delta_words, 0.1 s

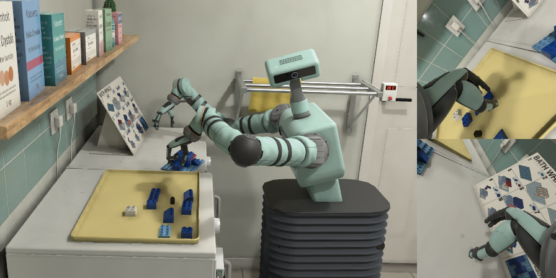R -183 601 2106, 1 100 0, -85 1 -53, 64, tips 13 1 104, 18 78 105, 3 78 105. L -92 580 1559, 0 100 1, 100 1 -9, 13, tips 13 -22 105, 13 -58 105, 5 -37 62. Base. Camera 1527, 1 30 95, 100 -4 0

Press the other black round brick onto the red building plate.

R right 0 tipaway 0 open 1t499500500i500500500m500500500 L left 2 down 8 near 61 ccw 3 open 1t500500500i500501500m500500499 B500500500
